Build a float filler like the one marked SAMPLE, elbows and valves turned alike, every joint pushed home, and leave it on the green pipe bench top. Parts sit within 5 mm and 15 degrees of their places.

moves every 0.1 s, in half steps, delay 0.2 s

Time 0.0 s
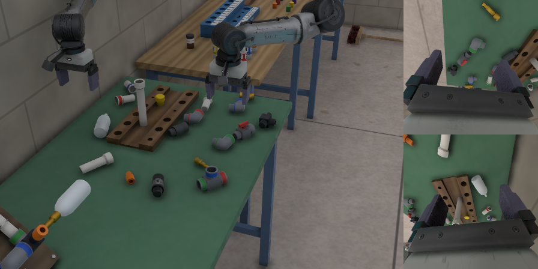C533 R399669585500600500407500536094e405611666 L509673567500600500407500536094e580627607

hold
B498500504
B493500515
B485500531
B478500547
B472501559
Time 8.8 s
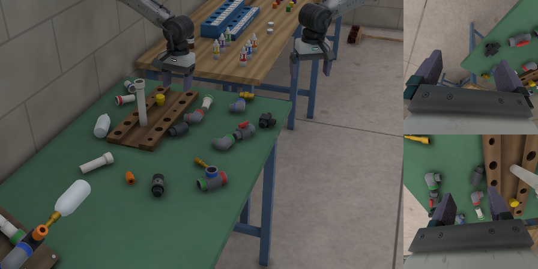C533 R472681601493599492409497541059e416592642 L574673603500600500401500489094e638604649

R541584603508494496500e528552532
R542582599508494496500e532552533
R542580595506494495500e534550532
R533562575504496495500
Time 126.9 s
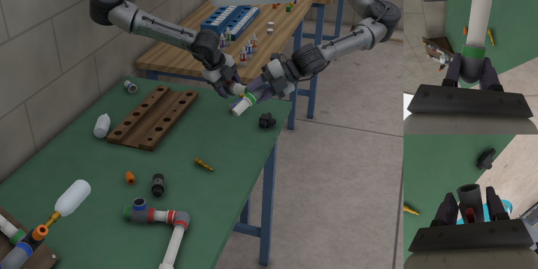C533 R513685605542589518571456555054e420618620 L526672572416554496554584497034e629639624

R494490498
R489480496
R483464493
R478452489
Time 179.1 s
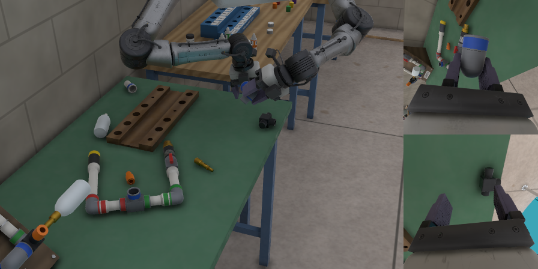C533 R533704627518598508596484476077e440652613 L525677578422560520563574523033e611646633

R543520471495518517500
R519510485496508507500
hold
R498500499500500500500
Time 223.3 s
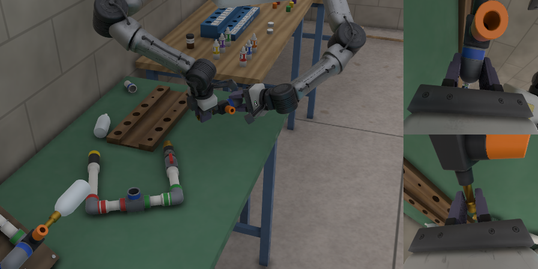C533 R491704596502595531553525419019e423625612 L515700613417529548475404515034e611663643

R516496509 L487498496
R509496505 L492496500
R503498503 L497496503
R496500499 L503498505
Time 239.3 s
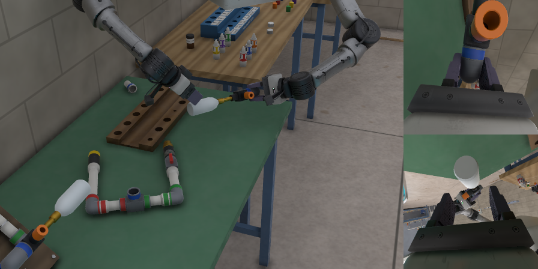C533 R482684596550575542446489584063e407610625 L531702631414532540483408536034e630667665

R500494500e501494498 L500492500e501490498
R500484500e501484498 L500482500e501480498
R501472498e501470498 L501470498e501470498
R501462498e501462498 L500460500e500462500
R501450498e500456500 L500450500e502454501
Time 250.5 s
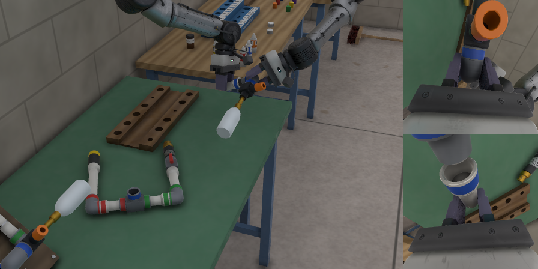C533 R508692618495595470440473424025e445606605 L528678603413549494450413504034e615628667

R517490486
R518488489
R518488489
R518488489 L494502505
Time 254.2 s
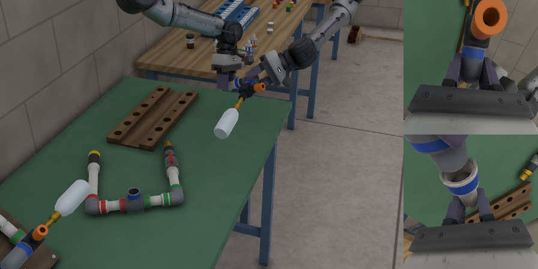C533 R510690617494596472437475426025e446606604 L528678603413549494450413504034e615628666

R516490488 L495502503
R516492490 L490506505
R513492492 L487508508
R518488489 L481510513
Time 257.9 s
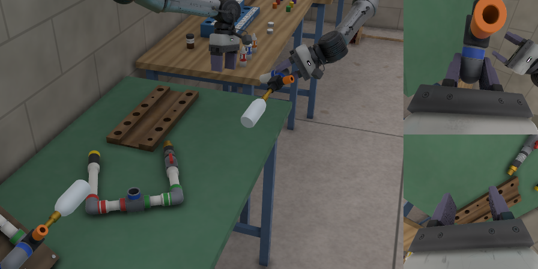C533 R507673617495596472437475426065e439598603 L555676611414550498450415515034e634626675

L641488546470542497500e570464537
L639488546463550497500e561464532
L629488545457560497500e548466521
L614490544453568498500e538468512
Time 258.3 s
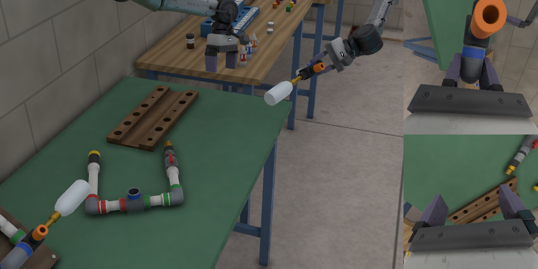C533 R506673616495596472437475426094e437596604 L584674620416553509455421543034e650621686

L597490539450576499500e529468501
R504500501 L582492534451580501500
R522500503498496499500 L562492528453582502500
R549500505496492499500e546520481 L549494526457584503500
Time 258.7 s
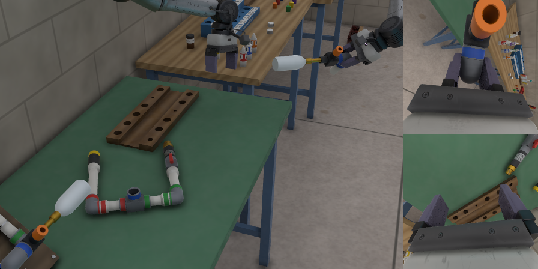C533 R506673616495596472437475426094e437596604 L606672629426561529485443581034e659614689

R588500513493486496500e580536473 L537494522459586504500
R618496518492480493500e605548472 L528494517462586507500
R633496529490478493500e620556479 L516494516466586508500
R635496536488476492500e628554488 L508494513470588509500
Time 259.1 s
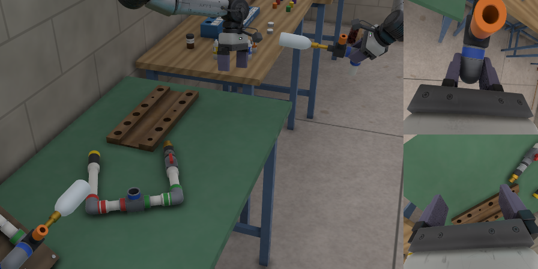C533 R518673618499595469442474423094e446601601 L616671634448572547539470587034e661609686

R633496544488476492500e631548497 L501494509474588509500
R631494551488476492500e632542506 L496494507476588509500
R628492561490476491500e631538516 L488494505482588511500
R623492570490476491500e628534526 L484494503486586512500
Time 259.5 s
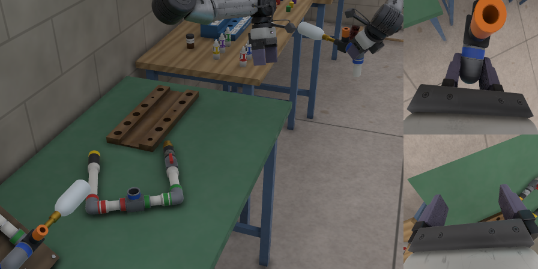C533 R546672626510592462454470416094e472611598 L617670637477580555585489551034e661606682

R617494574488476492500e625530535 L483496501491570510500
R613492582488476492500e622526545 L489496501494548506500
R607492588490476493500e616522551 L496498501499524504500
R596492587490478493500e605516554
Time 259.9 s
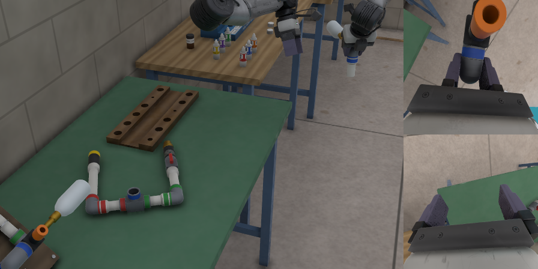C533 R571671640522588457467465412094e499619603 L614669637501585552600499499034e659603677

R575494570494484494500e582510547
R551494550495488494500
R524498524
hold
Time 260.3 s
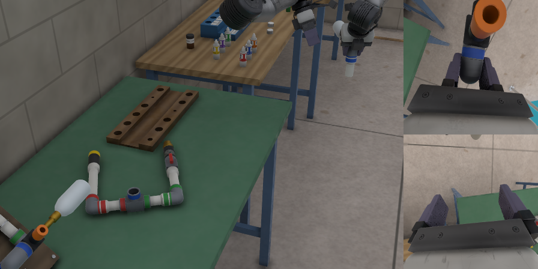C533 R589669656532584456477461411094e520622614 L614669637504585552600500493034e658603675

R500500500 L500498500501500498500
hold
L500498500
L500498500502500501500
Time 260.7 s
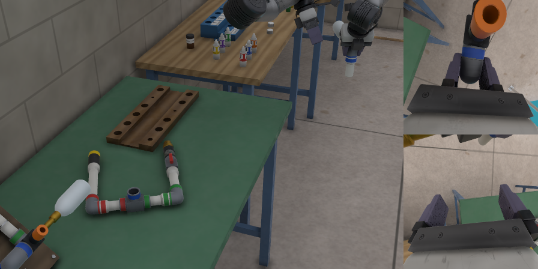C533 R591669658533583456479461411094e524623616 L614669637504585552600499493034e659603675

B502499496
B504496489
B506493481
L497500497 B509490473
B513487465
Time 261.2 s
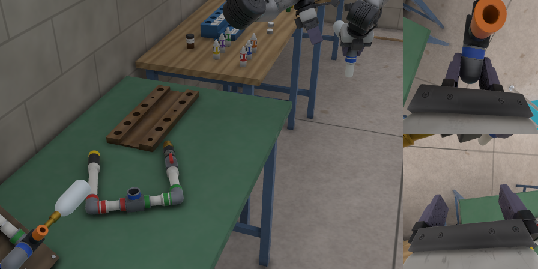C533 R590669657533583455477461411094e522623615 L613669636505585552600500491034e658603673

B516484457
B519482450
B523481443
B527479437
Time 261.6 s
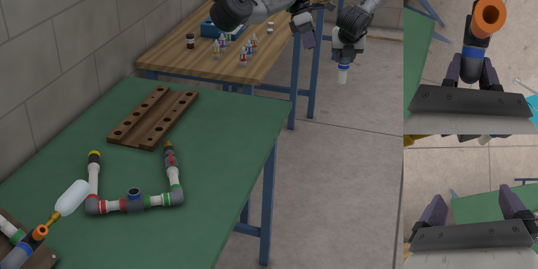C533 R582669645528583452469461413094e511623610 L603669622510585551598500482034e651603655

B531477431
B535476427
B539476423
B543477419
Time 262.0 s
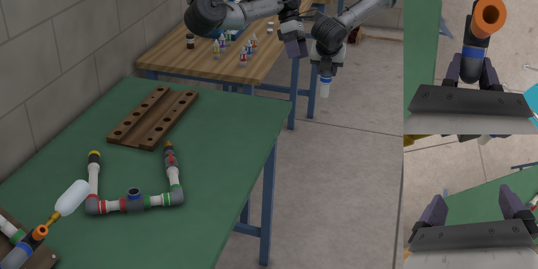C533 R567669625520583448454461420094e490623603 L584669598519585549594500465034e637603622

B547479416
B550481413
B551483412
B552486412
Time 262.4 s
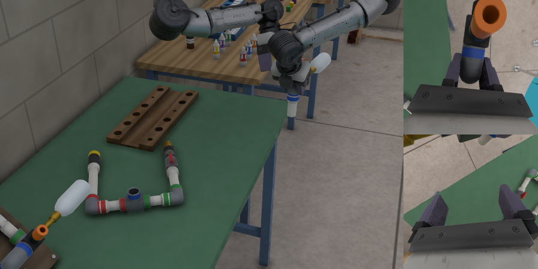C533 R544669599507583445437461433094e465623595 L554669569529585543583500445034e611603581

B554490412
B554494413
B552497414
B550500416
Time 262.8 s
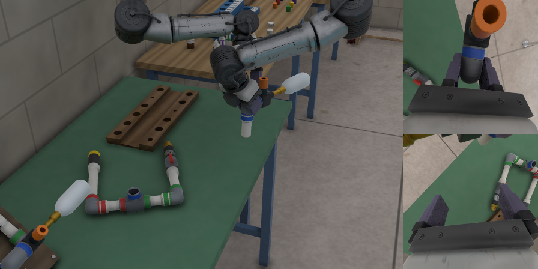C533 R517669575493583445422461450094e439623591 L519669543539585535567500426034e578603540

B547503420
B544505424
R500500500 B540507429
B536509434
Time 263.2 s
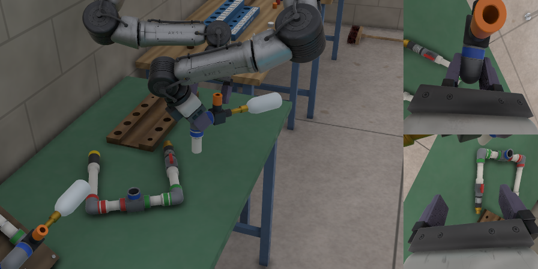C533 R492669556480583448413461470094e420623590 L486669525546585524547500412034e542603508

B532510440
B528509446
B523509452
B518508459
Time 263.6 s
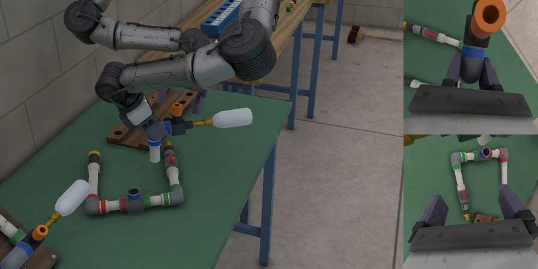C533 R472669545471583453409461488094e408623593 L461669516550585515529500404034e513603488

B514507468
B511505476
B508504484
B504502492
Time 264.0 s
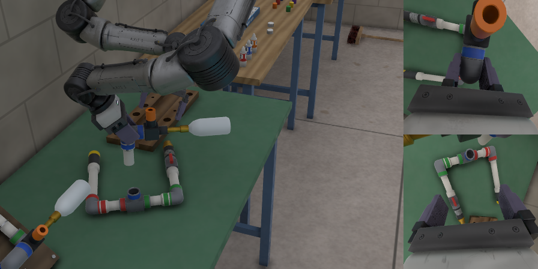C533 R460669541465583457408461499094e403623596 L446669513552585509518500402034e494603479

hold
hold
hold
hold
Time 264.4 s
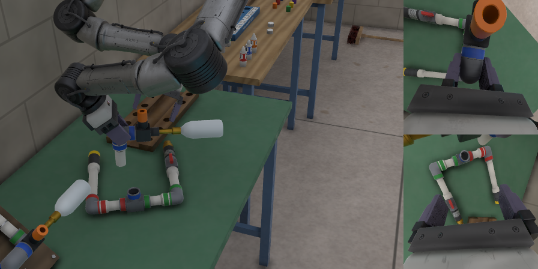C533 R457669540464583458408461501094e402623596 L442669512552585507515500401034e489603477

hold
R494522500496504501500 L504510501
R487548502491508503500 L508522502
R478584504483516507500 L513540504
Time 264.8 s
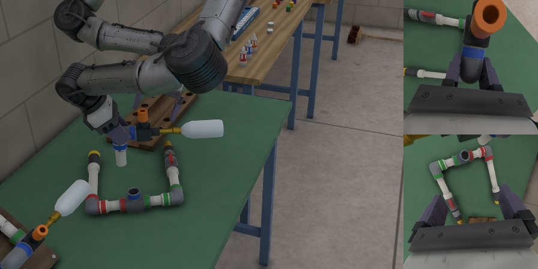C533 R458669540464583458408461501094e402623596 L442669512552585507515500401034e489603478

R474602504479520508500e523538532 L515552505
R475592505479516506500e523532526 L517560505
R480566504484512503500e517522518 L513558504
R489534501e511512512 L508550502
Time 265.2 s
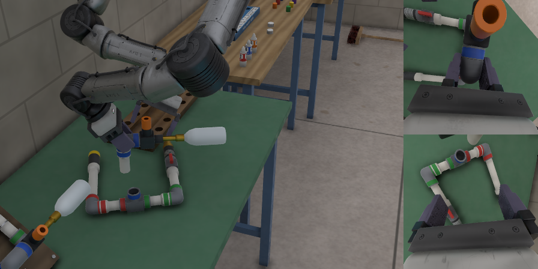C533 R454684540457577453410458515094e405629601 L445676513552585507515500401034e490607479

R496512501497502501500 L503538499
L501524498
L501514498
L500506500
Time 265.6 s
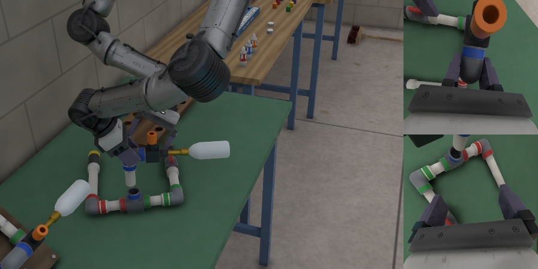C533 R451693541453573450412458523094e408632604 L447687514552585508515500401034e490611482

hold
hold
hold
hold
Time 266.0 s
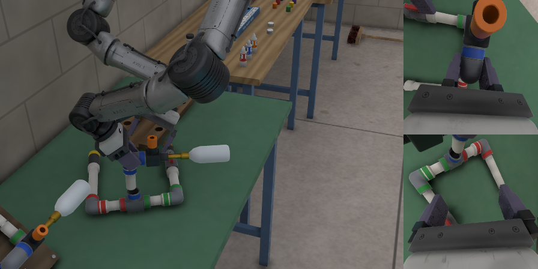C533 R451693541452573450412458523094e408632604 L446689514552585507515500401034e490612483

hold
L502506501500498494500
L503512503501498490500
R500500500 L503518505
L499522502501500496500
L501524498
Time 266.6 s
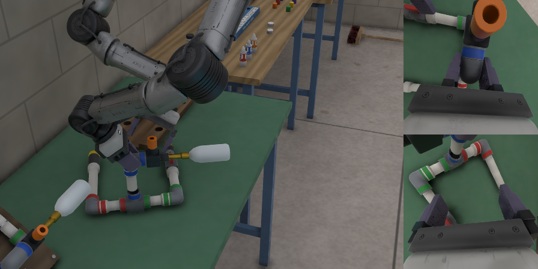C533 R451693541452573450412458522094e407632604 L447690514554583508516499401034e489613484

L501522498
L500514500
L500504500
hold
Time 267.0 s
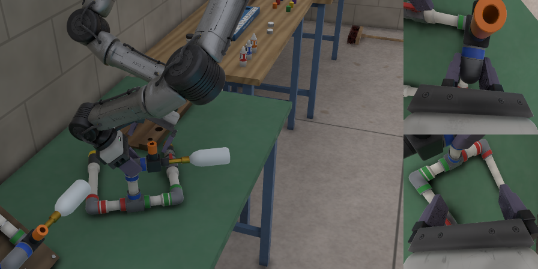C533 R451693541452573450412458522094e408632604 L447695514556583509516500401034e488615487

hold
hold
L500500500
L500506500
L500514500
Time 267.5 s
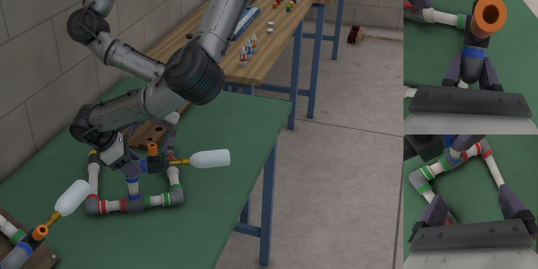C533 R451693541452573450412458522094e408632604 L447695514556583508516500401034e488616487

L500518500
L500524500
L502532501
L504536501
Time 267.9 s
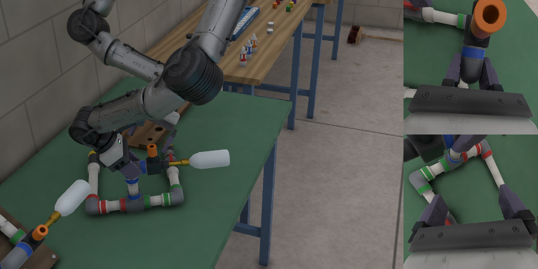C533 R451693540452573450412458523094e408632604 L447696514556582509516500401034e487616488

L499500502500500500500
L499500504500500500500
hold
hold
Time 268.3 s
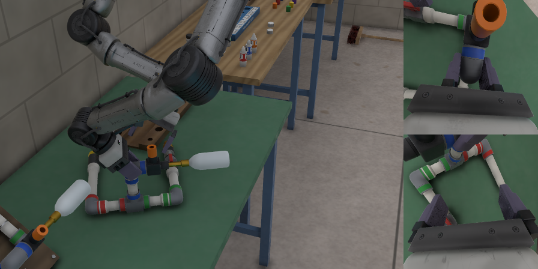C533 R451693541452573451412458522094e408632604 L446696514557582509515500401034e486616489

hold
L499496504501500503500
L501494504501500504500
L501494503
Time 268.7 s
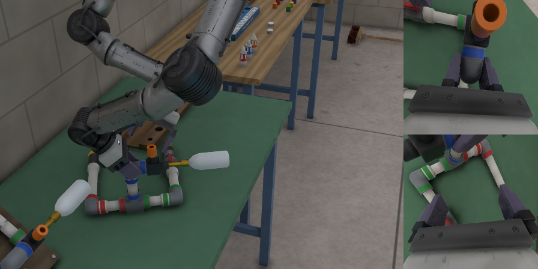C533 R451693541452573450412458523094e407632604 L446697514557582509515500401034e486616489

hold
hold
L498500499
L498504499501500504519
hold
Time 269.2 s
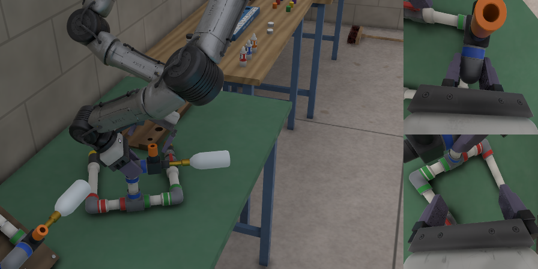C533 R451693541452573450412458522094e408632604 L447696514557582508515499401034e487616488

hold
hold
L499502502
hold
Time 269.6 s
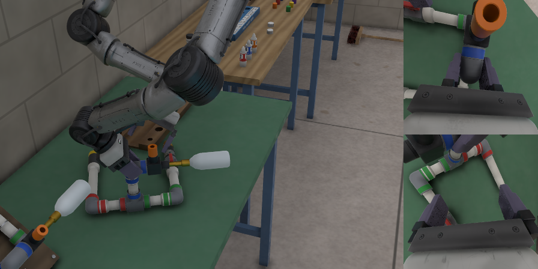C533 R451693541452573450412458522094e408632604 L447697514556582509515500401036e487616488

L500500500
R503490503 L494490498
R508480509 L489480496
R512464514 L478464495
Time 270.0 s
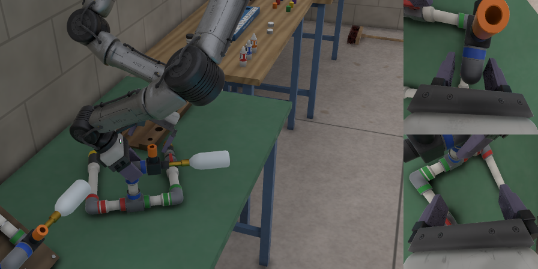C533 R451693541452573450412458522094e408632604 L447697514555583509515500401053e488616488

R517452518 L470452495500500500540
R519444519e493490496 L466438496500500500540
R519446519e494490492 L468426496500500500540
R516456516 L475404494501500498540
